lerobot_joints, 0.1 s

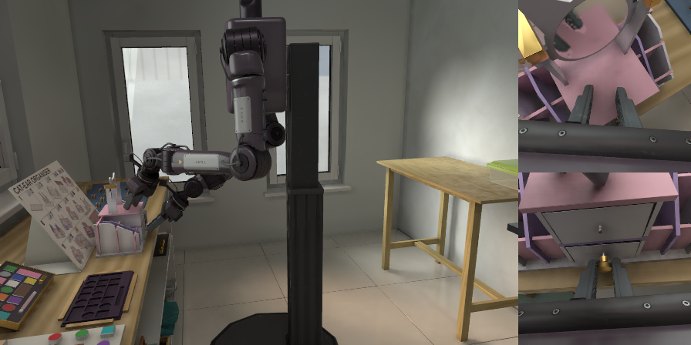R joints -20 -7 -29 82 22 -14 -8, 426 3 776, 76 14 -64, 18 -98 0, 18. L joints -5 11 -32 101 -1 -54 12, 478 26 870, 55 -25 -80, -41 -91 0, 29. Torso joints 851. Base. Camera 40 1260 1251, 0 -97 -22, -100 1 -3
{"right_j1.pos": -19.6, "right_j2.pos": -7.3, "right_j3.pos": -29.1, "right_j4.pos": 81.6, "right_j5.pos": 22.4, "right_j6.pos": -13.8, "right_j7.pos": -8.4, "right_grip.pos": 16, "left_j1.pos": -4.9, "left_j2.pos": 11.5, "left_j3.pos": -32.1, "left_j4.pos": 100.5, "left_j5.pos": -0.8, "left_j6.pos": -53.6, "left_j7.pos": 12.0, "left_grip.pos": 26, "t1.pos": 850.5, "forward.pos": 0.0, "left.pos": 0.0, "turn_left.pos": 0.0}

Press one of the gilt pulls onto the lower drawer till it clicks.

{"right_j1.pos": -19.2, "right_j2.pos": -7.5, "right_j3.pos": -28.9, "right_j4.pos": 81.4, "right_j5.pos": 22.4, "right_j6.pos": -14.0, "right_j7.pos": -8.4, "right_grip.pos": 0, "left_j1.pos": -4.6, "left_j2.pos": 11.1, "left_j3.pos": -31.8, "left_j4.pos": 98.9, "left_j5.pos": -1.3, "left_j6.pos": -53.4, "left_j7.pos": 12.0, "left_grip.pos": 26, "t1.pos": 849.9, "forward.pos": 0.0, "left.pos": 0.0, "turn_left.pos": 0.0}
